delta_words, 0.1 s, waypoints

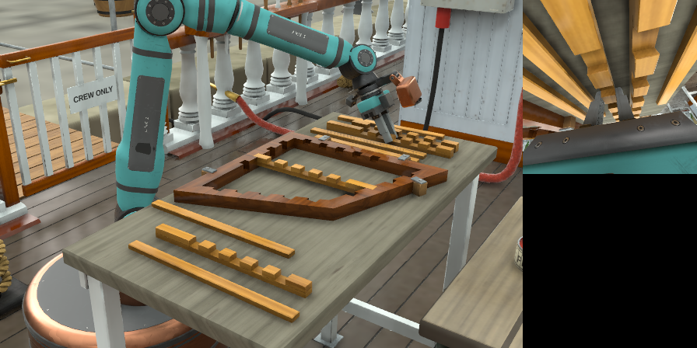R 351 604 1587, 41 86 -31, 60 0 80, 21. Camera 625, 0 41 91, 100 1 0

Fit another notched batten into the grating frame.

R left 5 up 57 near 6 ccw 8 close 11
